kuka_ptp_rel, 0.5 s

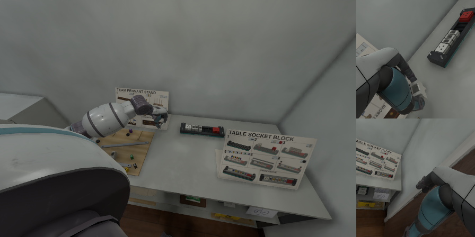R joints -56 51 129 138 117 -101 15, 151 -498 588, 0 0 -100, 100 0 0, 119, tips 21 -14 152, 30 130 154, 6 130 154. L joints -2 60 6 119 46 -62 24, 532 464 125, -1 0 -100, -100 3 1, 24, tips 21 -27 153, 22 -86 155, 9 -56 79. Torso joints 548. Base. Head 34 44. Camera 123 46 731, 59 40 -70, 56 -83 0

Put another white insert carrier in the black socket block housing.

R: PTP_REL {A1 -0.01, A2 0.01, A3 -0.10, A4 -0.04, A5 -0.07, A6 0.03, A7 -0.05}
L: PTP_REL {A1 21.96, A2 -11.65, A3 -17.14, A4 -4.23, A5 -15.38, A6 -14.03, A7 12.04}
L: GRIP(9.1)
